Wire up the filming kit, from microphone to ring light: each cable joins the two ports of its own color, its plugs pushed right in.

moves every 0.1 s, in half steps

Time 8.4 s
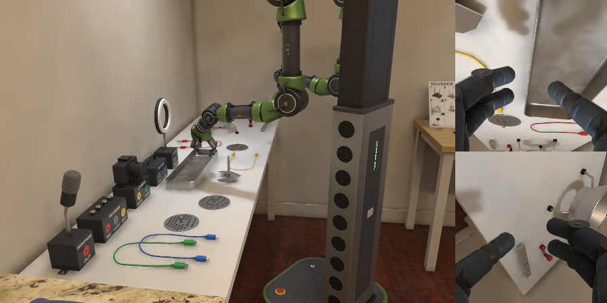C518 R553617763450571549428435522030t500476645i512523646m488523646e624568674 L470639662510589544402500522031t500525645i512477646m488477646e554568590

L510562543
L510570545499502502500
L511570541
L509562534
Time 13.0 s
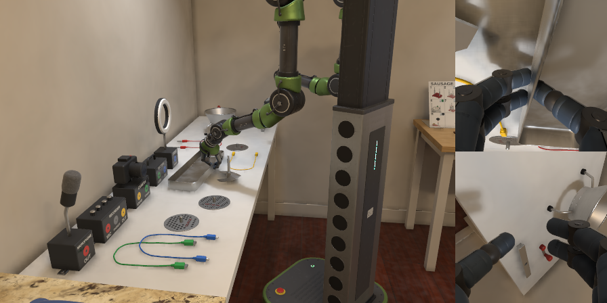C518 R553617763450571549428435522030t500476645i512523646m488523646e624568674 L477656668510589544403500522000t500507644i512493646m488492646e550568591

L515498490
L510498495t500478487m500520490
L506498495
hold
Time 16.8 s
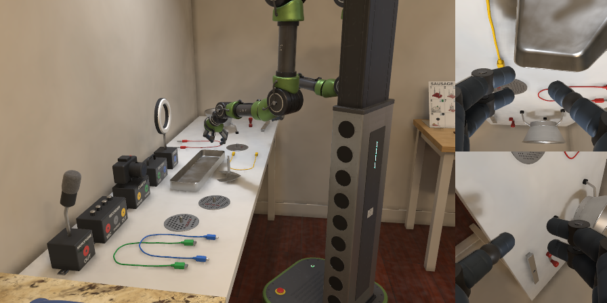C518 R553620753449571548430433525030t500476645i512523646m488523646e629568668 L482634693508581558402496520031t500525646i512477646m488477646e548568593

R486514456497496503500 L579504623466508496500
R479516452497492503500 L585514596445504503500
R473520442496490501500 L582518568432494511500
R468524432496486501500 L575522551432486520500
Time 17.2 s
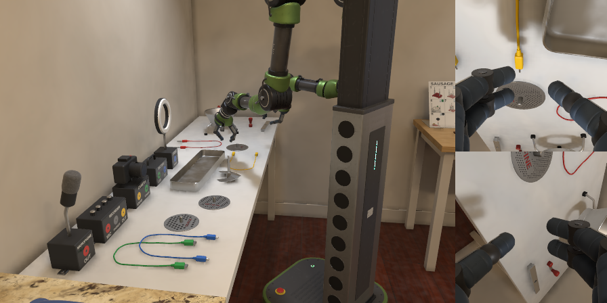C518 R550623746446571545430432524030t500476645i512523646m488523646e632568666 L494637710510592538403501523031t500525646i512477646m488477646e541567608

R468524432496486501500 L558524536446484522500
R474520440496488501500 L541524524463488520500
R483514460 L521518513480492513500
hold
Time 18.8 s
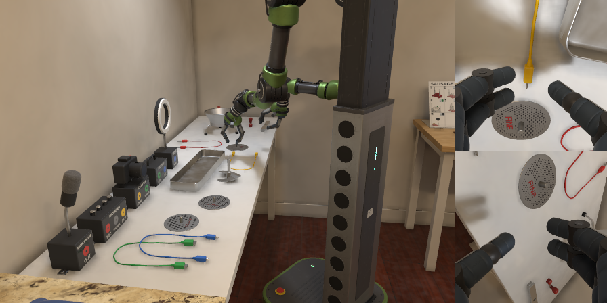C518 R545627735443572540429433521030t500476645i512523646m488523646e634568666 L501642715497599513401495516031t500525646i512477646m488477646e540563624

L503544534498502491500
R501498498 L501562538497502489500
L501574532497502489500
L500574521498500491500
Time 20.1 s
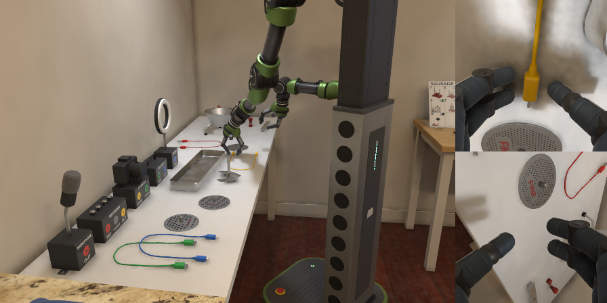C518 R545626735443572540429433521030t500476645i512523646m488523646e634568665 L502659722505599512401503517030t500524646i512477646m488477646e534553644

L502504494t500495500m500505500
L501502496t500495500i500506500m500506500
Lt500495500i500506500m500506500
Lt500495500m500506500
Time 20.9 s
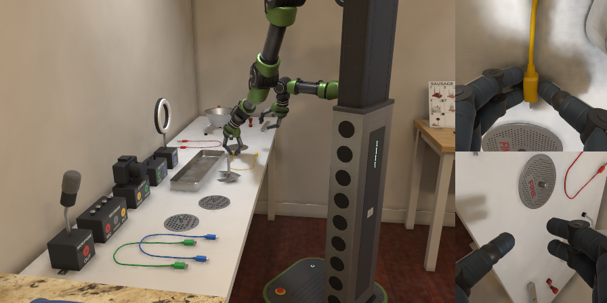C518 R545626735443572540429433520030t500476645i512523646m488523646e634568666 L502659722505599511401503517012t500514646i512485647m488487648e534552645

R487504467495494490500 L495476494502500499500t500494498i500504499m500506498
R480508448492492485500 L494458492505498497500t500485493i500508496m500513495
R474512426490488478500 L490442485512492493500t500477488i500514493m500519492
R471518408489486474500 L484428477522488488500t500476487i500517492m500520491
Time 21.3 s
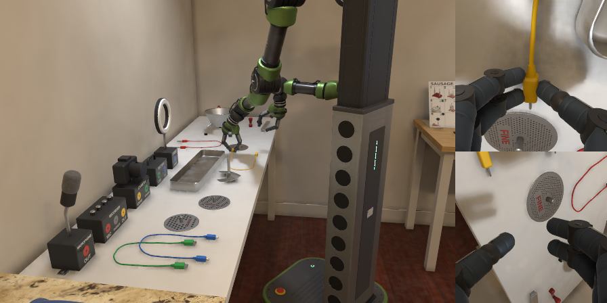C518 R542628727448578534423439520030t500476645i512523646m488523646e632568667 L501653721507599515401504515008t500512645i512486647m488488647e535557637

R472526404489486472500 L472426467534480485500
R475532407489486472500 L459428463543474481500t500478489i500518492
R481538424493490475500 L445436461549468481500
R486540440494492479500 L436446462553462482500
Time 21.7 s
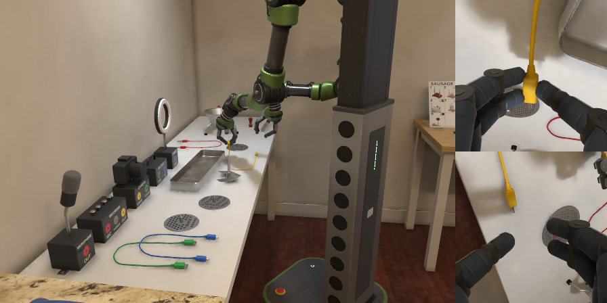C518 R538634714457586527414452517030t500476645i512523646m488523646e628568670 L494643716512592537401512503008t500512644i512486647m488488647e537564620

R491544458496494484500 L431454465555460483500
R496546472 L430462467552460486500
R499540481 L441470472543466490500
R501530490499498498500 L456480479531476493500
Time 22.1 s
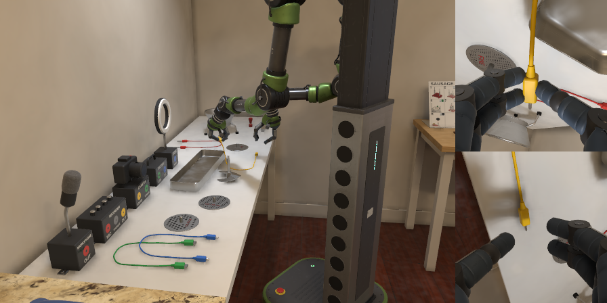C518 R537640709462589525411457516030t500476645i512523646m488523646e624568671 L484637712509578561403521487008t500512644i512486647m488488647e539567609

R502518494 L475488486518486495500
hold
hold
hold
hold
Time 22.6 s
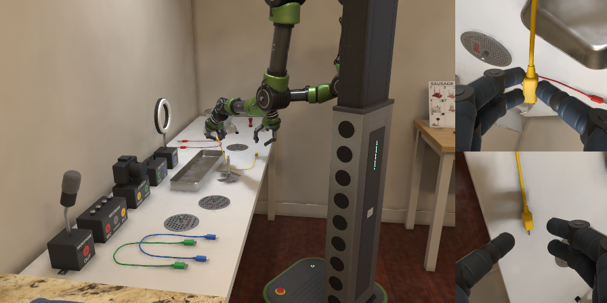C518 R538642709462589525411458516030t500476645i512523646m488523646e624568672 L482636711507575566404523484008t500512644i512486647m488488647e539567606

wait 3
L502500501
hold
Lt500479490m500521490
hold
hold
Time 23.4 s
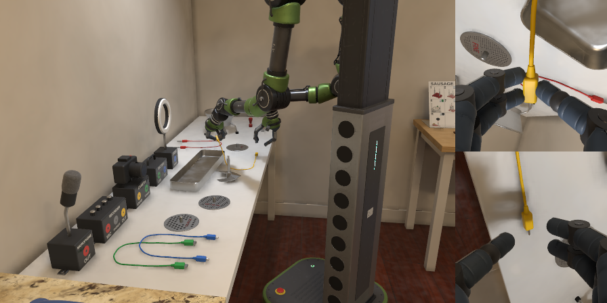C518 R538642709462589525411458516030t500476645i512523646m488523646e624568671 L482636711507575566404523484008t500512645i512486647m488488647e539567607

R491506508498500491500
R482514518497500480500
R471526527495500467500
R468536532492500456500
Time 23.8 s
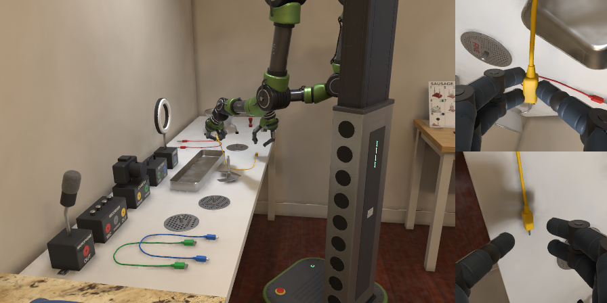C518 R536643710467591524409462516030t500476645i512523646m488523646e617568674 L482636711507575566404523485008t500512645i512486646m488488647e539567607

R468548530491500452500
R472554525492500450500
R480556517493498460500
R489554509494498471500
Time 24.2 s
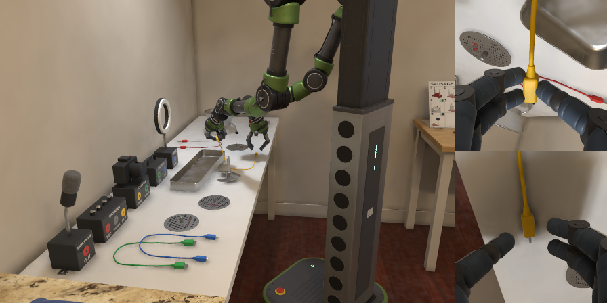C518 R531653715493598519402489517030t500476645i512523646m488523646e593562682 L481636711507575566404523484008t500512645i512486646m488488647e539567607

R499544504
R504532501
R504518499
hold
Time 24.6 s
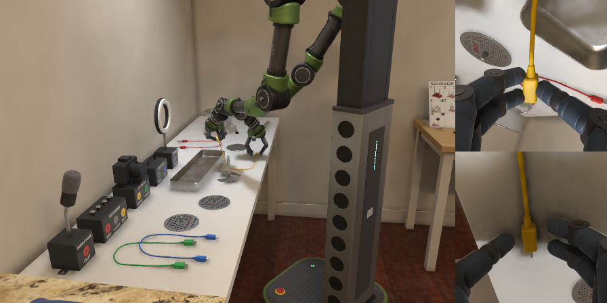C518 R531659716499598518401496516030t500476645i512523646m488523646e583557685 L482636711507575566404523485008t500512645i512486646m488488647e539567606

L502498499
hold
hold
R502500499500502500500t500504500i500496500m500496500
Ri500495500m500495500 Lt500480491i500517492
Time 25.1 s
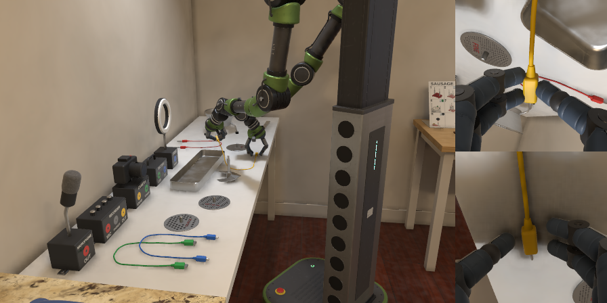C518 R531659716499598518401496517027t500477645i512522646m488522647e583556685 L482636711507575566404523485008t500512645i512486646m488488647e539567606

R502500499t500505500
Rt500505500i500495500m500495500 Lt500481491i500516493m500520491
Rt500505500i500495500m500495500 Lm500519491
Rt500505500m500495500
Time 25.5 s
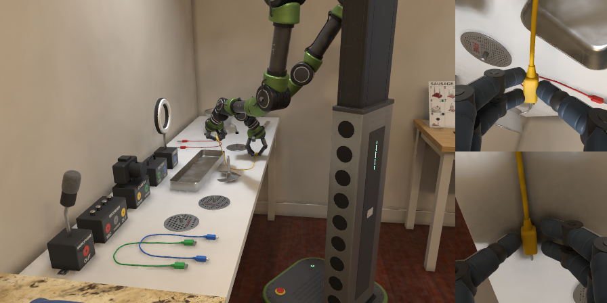C518 R531659716499598518402496517016t500483645i512517647m488516647e582556686 L482636711507575566404523485008t500512645i512487646m488488647e539567606

Rt500505500i500495500m500495500
Rt500505500i500495500m500495500
R502492501t500502500i500495500m500498500 L501494496499498502500
R502482501i500499500 L501486490497496503500
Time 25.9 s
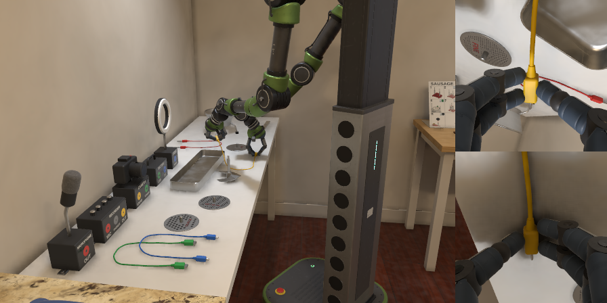C518 R531659716499598518402496517011t500485646i512514647m488513647e583556685 L482636711507575566404523484008t500512645i512487646m488488647e539567606

R501462502501498502500t500508496i500494497m500493497 L498472479494492507500
R503442503502496507500t500516493i500489495m500488495 L496456465489488509500
R513426504504490514500t500521490i500485493m500484493 L494436448486482513500t500482492
R523416507506484523500t500519491 L492418433483478516500
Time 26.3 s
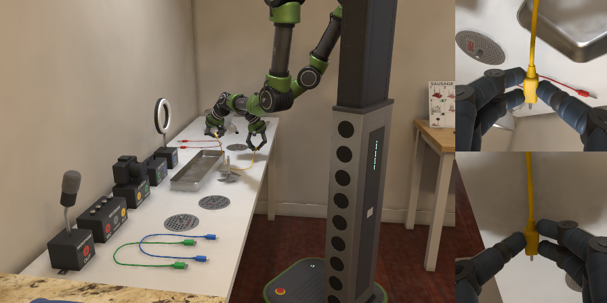C518 R531651717495598519401492514008t500488645i512513646m488513647e590560683 L480629705499579562404517477008t500513645i512487646m488488647e542568603

R533414514509474532500m500484493 L493400419482472518500
R542416521515464540500i500485494 L492390408484466518500
R547424526522454546500 L493386402487464517500
R545430530528446548500 L495388403491462516500
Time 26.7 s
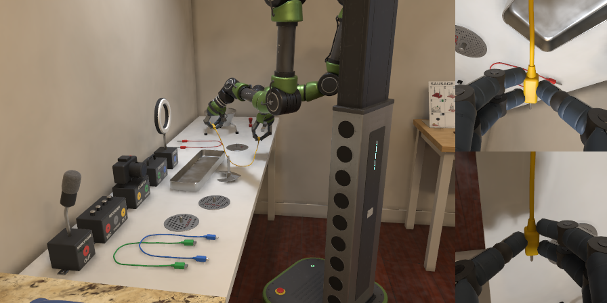C518 R535640719475594522403475499008t500488645i512513646m488512646e612567676 L479615694484582555408507462008t500513645i512487646m488488647e547568594

R542434529533440545500 L498394408494464515500
R536436527538438540500 L501402413494464513500
R532436520544436536500 L503410418497468512500
R529436515547436531500 L504418422497470510500
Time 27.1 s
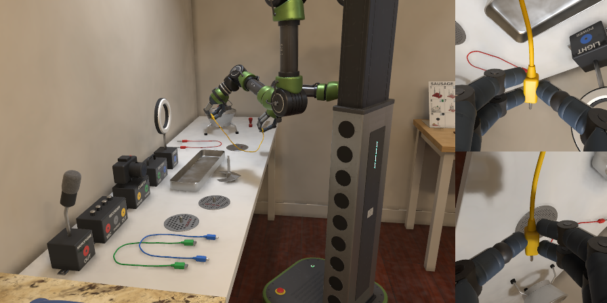C518 R541629724445579525420457458008t500488645i512513646m488512646e633568668 L478598678467582547417499444008t500513645i512487646m488488647e551568588

R528438504548436527500 L507424427500472508500
R526440497548440522500 L508432431500474508500
R521450492539452516500 L507446446500478506500
R515464492530464511500 L505462460501484504500
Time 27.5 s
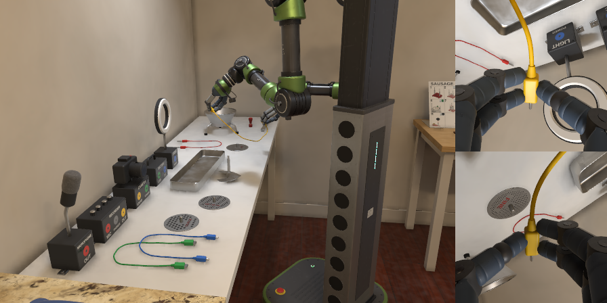C518 R544620724429567522442463428008t500488645i512513646m488512646e648565659 L479588668458580542425496433008t500513645i512487646m488488647e553568583

R508478494t500515493i500487494m500486494 L505478476
R503490497510490503500t500512495i500489496m500488495
L501496496
hold
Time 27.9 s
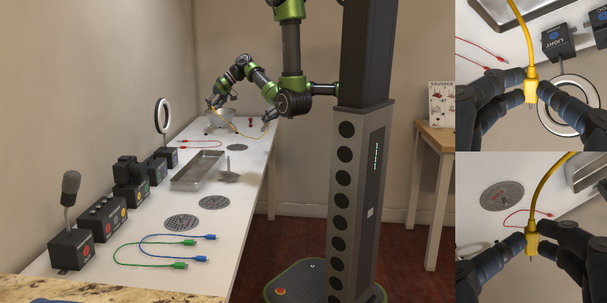C518 R545618724427565521447466422008t500488645i512514646m488512646e651564657 L479586666456580541427495431008t500513645i512487646m488488647e553568582

hold
hold
B500501501
B501505505
B502514514
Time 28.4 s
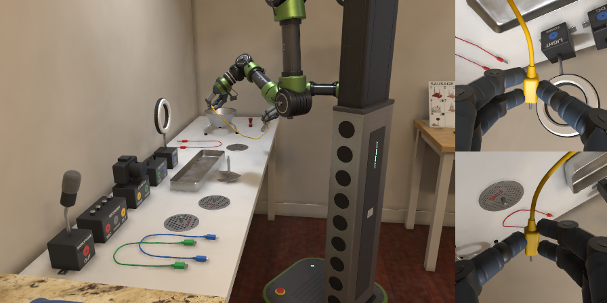C518 R544618723426564521448466422008t500488645i512514646m488512646e651564657 L479586666456580541428495431008t500513645i512487646m488488647e553568581

B504524525
B505534535
B507542544
B507551552
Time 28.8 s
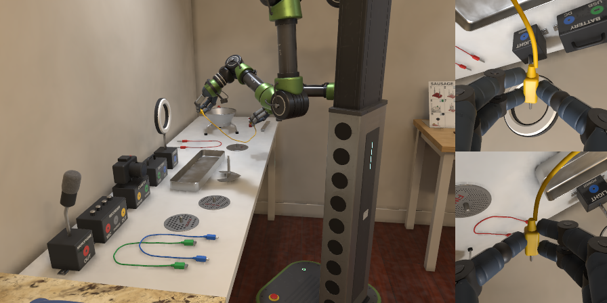C518 R524618710425564514455466417008t500488645i512514646m488512646e637564654 L465586647452580536434495425008t500513645i512487646m488488647e547568569

B508557560
B508563566
B509566570
B508569572
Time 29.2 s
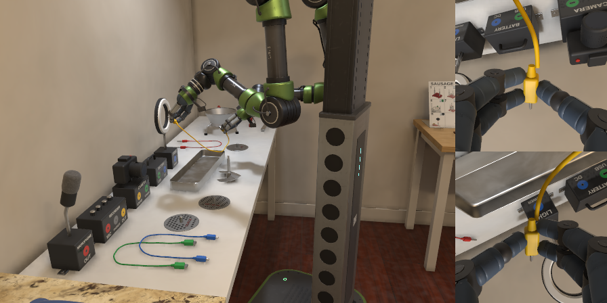C518 R489618679424564500471466411008t500488645i512514646m488512646e610564644 L442586606447580527449495414008t500513645i512487646m488488647e536568545

B508570574
B508570574
B509568571
B509565567
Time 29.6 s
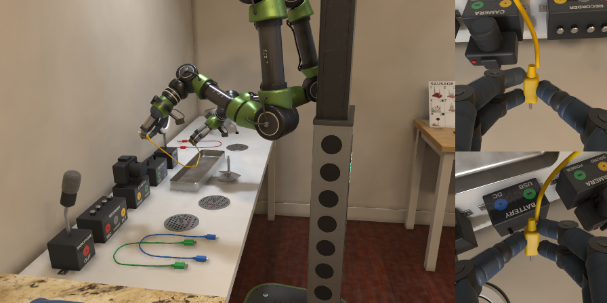C518 R456618636425565485490466406008t500488645i512514646m488512646e582564627 L425587554442580516468495405008t500513645i512487646m488488647e531568514

B508560562
B507553556
B506545549
B506537540
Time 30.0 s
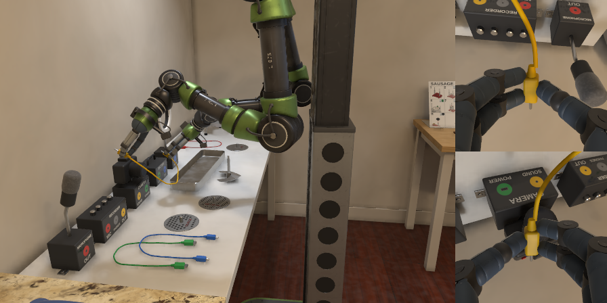C518 R437618597429565473505467406008t500488645i512514646m488512646e563564610 L420587512440580506484496401008t500513645i512487646m488488647e531568490

B505528530
B503518519
B501508509
hold
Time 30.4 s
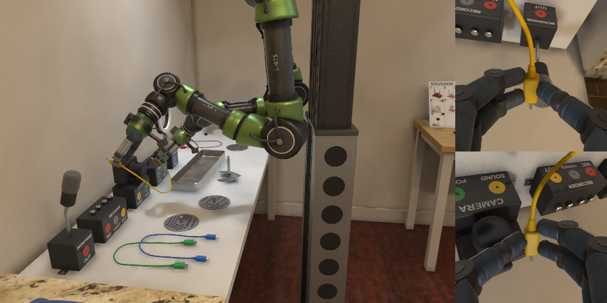C518 R432618582431565468511467406008t500488645i512514646m488512646e556564603 L420587496440580503490496401008t500513645i512487646m488488647e532568481

hold
R503498503499498502500
hold
hold
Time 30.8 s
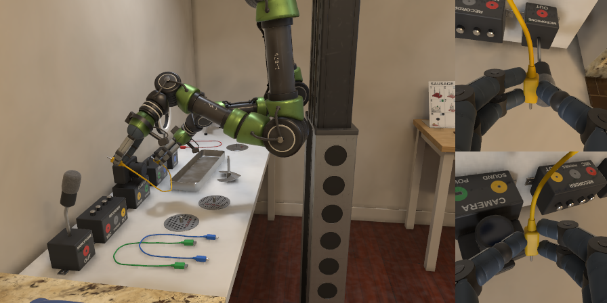C518 R432618583430564468512466407008t500488645i512514646m488512646e557564603 L420586498440580502490495401008t500513645i512487646m488488647e532568482

R501498496500500500500
hold
hold
hold
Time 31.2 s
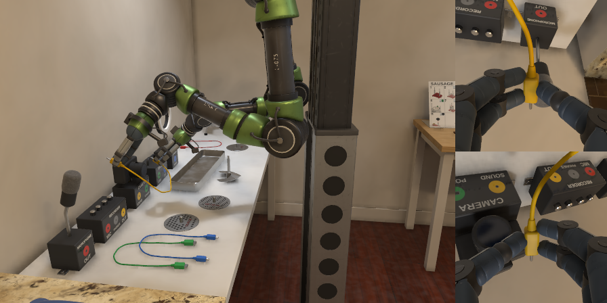C518 R432618583430564468512466407008t500488645i512514646m488512646e557564603 L420587497440580502490495401008t500513645i512487646m488488647e532568481

R502502507501502498500 L500514515501502496500
R501504511501506496500 L498534529502504492500
R503510520502514494500 L496568557504508485500
R502514530503520490500 L495598580507512477500
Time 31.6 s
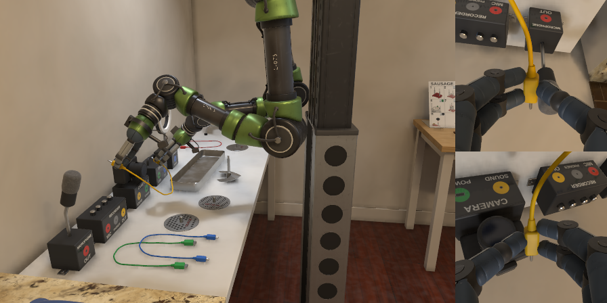C518 R432618584430565470509466406008t500488645i512514646m488512646e556564603 L420591500443582504488496401008t500513645i512487646m488488647e530568482

R503520538505526489500 L498618599507514471500
R503520547506530487500t500511495i500488495 L502630607506514466500
R506520552506532485500 L507632610504514466500
R508520557508536486500 L511634612504514466500
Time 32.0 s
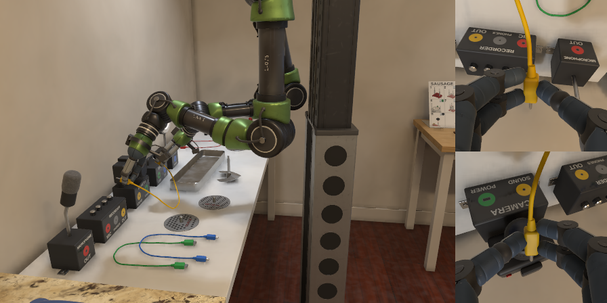C518 R432622591431570481493468405008t500487645i512513646m488512646e553565602 L420610516457590510481502402008t500513645i512487646m488488647e522568485

R513518562509540484500 L514636610502512465500
R518518568511546482500 L516636609500512465500
R524514576514554481500 L511636605500510465500
R530512584518562482500 L504632599497510466500
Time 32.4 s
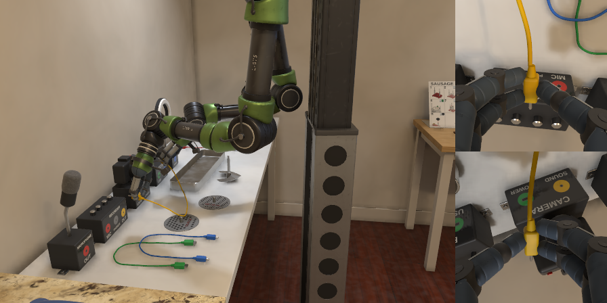C518 R435625601436577500469475408008t500487645i512513646m488512646e549566600 L422631533475596512476506403008t500513645i512487646m488488647e510568493

R534504589520566481500 L487618586498506472500
R539498587522566483500t500514495i500487495m500487495 L473598569498504479500
R536492571518556487500t500516493i500486494m500486494 L468568545
R530492548515542490500t500518492i500484493m500484493 L472542525500502494500
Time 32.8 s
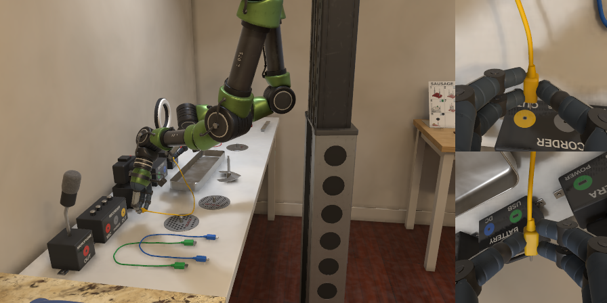C518 R440626615448580528439488422008t500487645i512513646m488512646e543567599 L419648545488599511474508404008t500513645i512487646m488488647e495563506

R521492527510526495500 L483520510
Rt500512495i500489495m500489495
hold
R502498501
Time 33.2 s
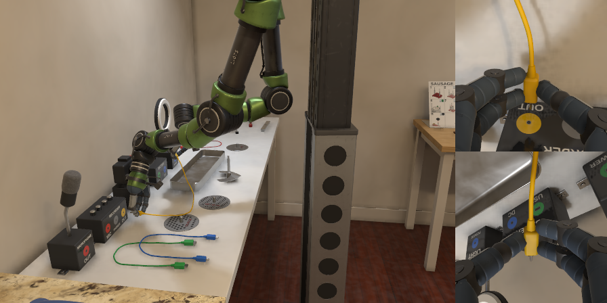C518 R443625619453580537430492429008t500487645i512513646m488512646e541568598 L416651547489599511473508404008t500513645i512487646m488488647e491561509

hold
hold
hold
hold
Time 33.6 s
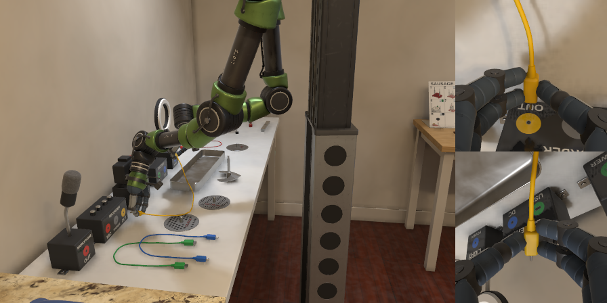C518 R442625619454580537430493429008t500487645i512513646m488512646e541568598 L416651547489599511473508404008t500513645i512487646m488488647e491561509

R502500499
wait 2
L491502504t500476488i500520490m500524488
L479502506502500501500t500475487i500521490m500525487
L471502508
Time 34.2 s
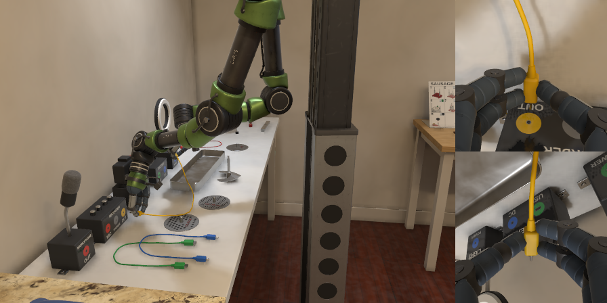C518 R442625619453580537430493429008t500487645i512513646m488512646e541568598 L415651547489599511473508404008t500512645i512487646m488488647e489561509

R500500500 L469502507501500502500
L476500505501500502500
L480500505
R502498499 L486498504
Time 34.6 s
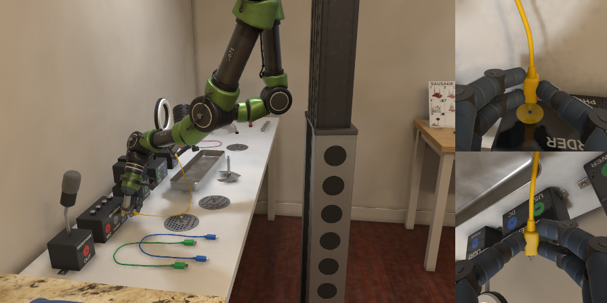C518 R442625620453580537430493429008t500487645i512513646m488512646e541568598 L411652548488599512473509404008t500512645i512487646m488488647e485558512

L487498502
L489498501
L489498501
hold
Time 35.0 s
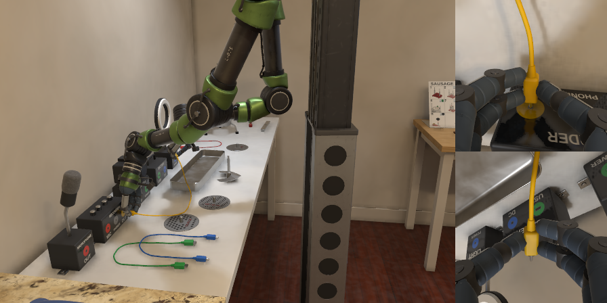C518 R442625619453580537430493429008t500487645i512513646m488512646e541568598 L409652548488599512473509404008t500512645i512487646m488488647e483557513

L491498502
hold
hold
hold
